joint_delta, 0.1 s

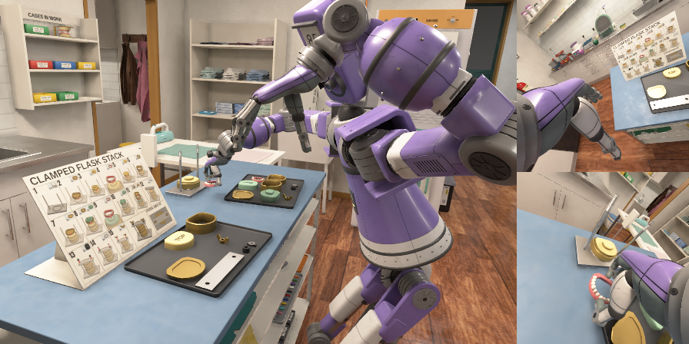R joints 111 68 -103 105 47 -79 100, 509 -401 68, -1 0 -100, 59 -81 0, 30, tips 16 16 108, 16 78 109, 6 45 64, -10 42 58. L joints 82 115 -14 122 114 -85 23, 300 375 407, 0 0 -100, -100 0 0, 96, tips 15 12 123, 21 -106 124, 4 -106 125, -13 -107 122. Torso joints 450. Base. Camera 321 999 536, 0 -96 -28, -100 -2 4

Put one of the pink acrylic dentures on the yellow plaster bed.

R499558506485501640320485t500503500i500497499m500500500r500499501 L499500501500500500500500
